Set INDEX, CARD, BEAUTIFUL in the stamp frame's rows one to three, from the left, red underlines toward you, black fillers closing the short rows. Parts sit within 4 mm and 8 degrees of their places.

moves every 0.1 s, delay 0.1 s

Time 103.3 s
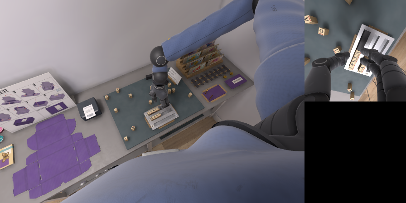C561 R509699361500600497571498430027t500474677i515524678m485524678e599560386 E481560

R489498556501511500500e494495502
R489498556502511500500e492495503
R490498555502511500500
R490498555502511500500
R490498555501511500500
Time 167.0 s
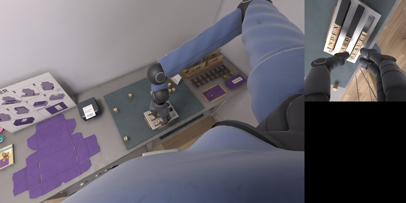C561 R507699330502600496577496436026t500474677i515522678m485522678e594574386 E481560

R446499469501502501500e427513510
R446499469502502501500t500501500
R446499469
R445499469501501501500
R450500472501501501500e435509492
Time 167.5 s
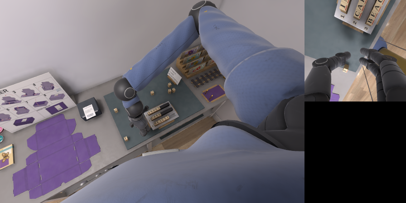C561 R478700314501600498575498434024t500476676i515522678m485522678e550582391 E481560

R458502476e438491494
R470504483501501501500e451482496
R483505490e470485497
R494504495e490493499
Re501498500
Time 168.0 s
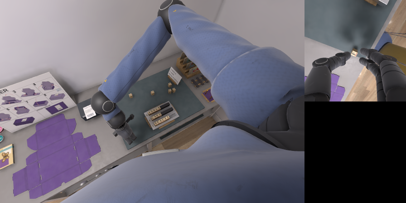C561 R462702305500600500574500433024t500476676i515522678m485522678e520579388 E481560

hold
hold
R497503499
R495508499
R496514499
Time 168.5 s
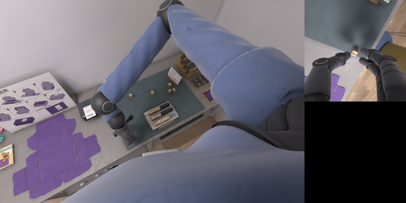C561 R461703305500600500574500433024t500476676i515522678m485522678e519579387 E481560

R498516500t500503500i500496500m500496500
R499515500t500504500m500495500
R500513499t500504500i500495500
R500509499t500504500i500495500m500495500
Rt500504500i500495500m500495500
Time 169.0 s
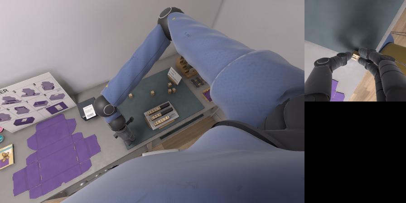C561 R460712305500600500574500433015t500480676i515517678m485518678e520586386 E481560

R499501498t500499500i500495500m500500499
Ri500495500m500500499
R500500499i500495500
Ri500495500
Ri500495500
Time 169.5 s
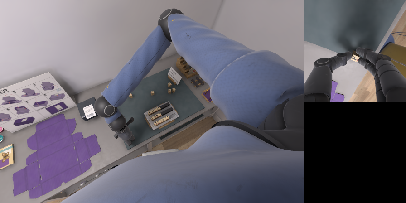C561 R461712305500600500574500433013t500479677i515511678m485518678e520586386 E481560

Rt500503499i500499499m500498499
R501496499t500506498i500498498m500496499
R504492501
R513484506t500504499
R526473513
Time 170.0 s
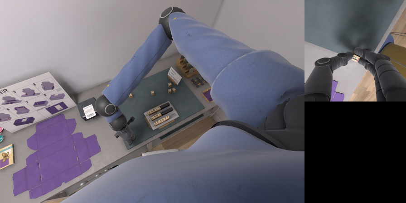C561 R462710306500600500574500433008t500482676i515507676m485518678e521585386 E481560

R537470519m500495498
R546476523e560471515
R551485525500499499500
R551493526
R550498526
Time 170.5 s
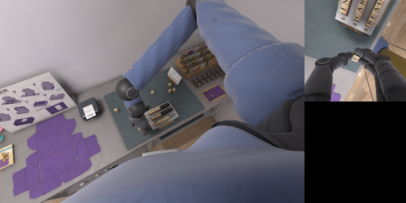C561 R485698318500600500575500433008t500482676i515507676m485518678e546572393 E481560

R552499527500499500500e585486495
R552499526
R552499526500499499500
R551499526
R549499525e577487475
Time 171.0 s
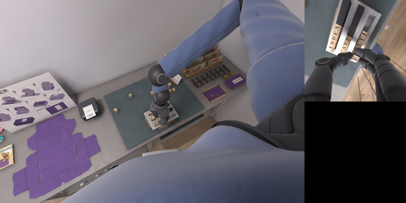C561 R513698332500600499576500435008t500482676i515507676m485518678e588566389 E481560

R540500520e567493474
R529502515e555504475
R518507508e537511481
R507514503
R500515500501499500500
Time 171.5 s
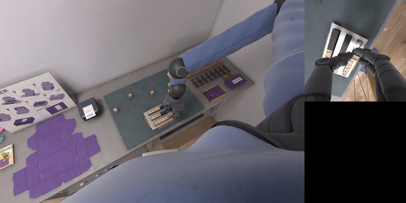C561 R529701341500600499576500434008t500482676i515507676m485518678e618565377 E481560

R499511500
R499506499
hold
R500499498
hold
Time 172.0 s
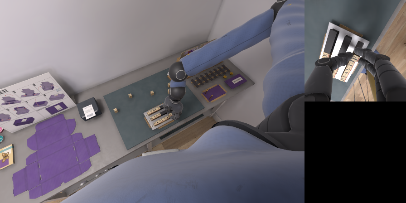C561 R530706341500600500576500435008t500482676i515507676m485518678e619569376 E481560

hold
R498500499499499499500
R497502499498497498500
R496503499497496498500
R497504498
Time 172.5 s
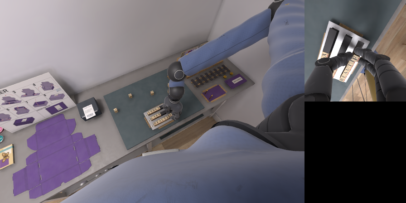C561 R529707341501600498578498438008t500482676i515507676m485518678e617569377 E481560

R498504497499499499500
R498504498
R498503499
hold
R499500498
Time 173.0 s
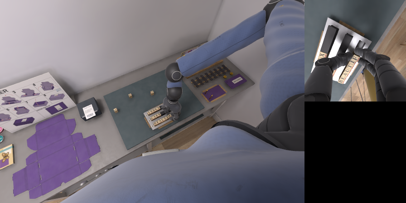C561 R528709341503600496579496439008t500482676i515507676m485518678e614571378 E481560

hold
hold
Rt500502500m500496499
Rt500501500m500498500
Rt500499500i500501500m500501500
Rt500498500i500502500m500502500
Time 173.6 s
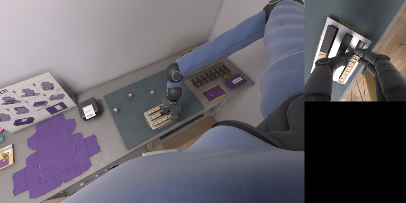C561 R528709341502600496579496439008t500482676i515507676m485518678e614571378 E481560

Rt500496499i500504500m500503499
Rt500496500i500504500m500503500
Rm500502500
Rt500496501m500499500
hold
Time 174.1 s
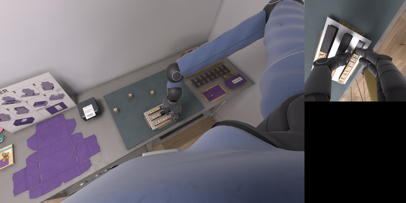C561 R528709341502600496579496439014t500480675i515511676m485522678e614571378 E481560

R499498499t500496501
R499497499t500496501
R499494500
R499489500t500496501
R499481503501502500500
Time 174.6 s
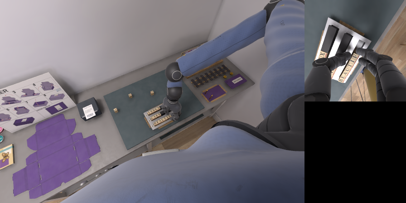C561 R528708341502600496579496439016t500477676i515511676m485520678e615570378 E481560

R500475507501505500500t500498501e509482498
R500480520501514500500t500502500i500507501m500501500e513482496
R500489536501523500500t500503500i500509501e515485494
R501496550501531500500
R500498558501536500500i500505501
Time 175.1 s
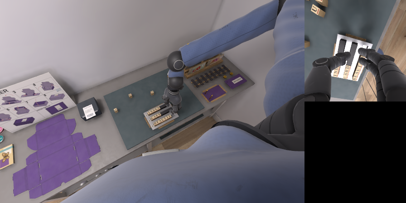C561 R529700353501600498561497420020t500477676i515518677m485521678e619563377 E481560

R500499561502538500500
R500499561502538500500e504496498
R501500555502534500500
R500501546502528500500
R500504530502519500500
